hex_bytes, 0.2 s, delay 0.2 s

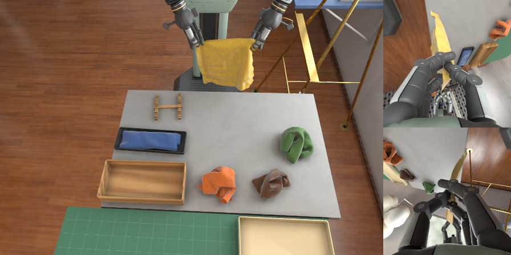R -7 796 924, 40 86 -32, 6 33 94, 0, tips 0 2 142, 23 -7 143, 0 14 150, -23 -8 143. L 234 795 910, -43 85 -29, -5 -34 -94, 0, tips 0 3 144, 23 6 143, 0 -11 150, -23 3 145. Base. Camera 1870, -3 84 54, 100 4 0

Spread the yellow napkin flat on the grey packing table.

800800800800800800FFF800800800800800800800800800800800800800800800800800800FFF800800800800800800800800800800800800800800800
